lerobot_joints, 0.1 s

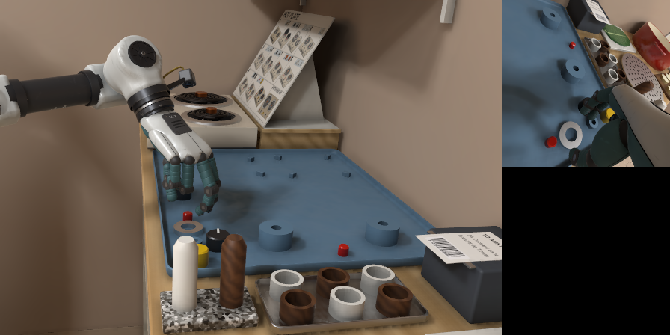R joints 4 49 90 12 -86 80, 389 -607 57, 0 0 -100, 18 -98 0, 51, tips 15 14 124, 24 80 126, 6 80 125, -10 40 66, -21 39 60. Torso joints 423. Base. Camera -69 -1214 369, 66 68 -32, 73 -68 6
{"j1.pos": 3.6, "j2.pos": 48.8, "j3.pos": 90.1, "j4.pos": 12.1, "j5.pos": -86.4, "j6.pos": 79.9, "grip.pos": 53, "thumb_x.pos": 15.1, "thumb_y.pos": 13.7, "thumb_z.pos": 124.4, "index_x.pos": 23.9, "index_y.pos": 80.2, "index_z.pos": 125.7, "middle_x.pos": 6.4, "middle_y.pos": 79.9, "middle_z.pos": 125.3, "ring_x.pos": -9.9, "ring_y.pos": 40.0, "ring_z.pos": 66.3, "little_x.pos": -21.5, "little_y.pos": 39.1, "little_z.pos": 59.8, "t1.pos": 422.9, "forward.pos": 0.0, "left.pos": 0.0, "turn_left.pos": 0.0}

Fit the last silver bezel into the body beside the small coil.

{"j1.pos": 3.7, "j2.pos": 48.1, "j3.pos": 88.6, "j4.pos": 11.3, "j5.pos": -85.6, "j6.pos": 80.3, "grip.pos": 54, "thumb_x.pos": 15.2, "thumb_y.pos": 13.3, "thumb_z.pos": 124.4, "index_x.pos": 23.9, "index_y.pos": 79.7, "index_z.pos": 125.7, "middle_x.pos": 6.4, "middle_y.pos": 79.4, "middle_z.pos": 125.3, "ring_x.pos": -10.0, "ring_y.pos": 40.0, "ring_z.pos": 66.0, "little_x.pos": -21.6, "little_y.pos": 38.9, "little_z.pos": 59.4, "t1.pos": 422.9, "forward.pos": 0.0, "left.pos": 0.0, "turn_left.pos": 0.0}
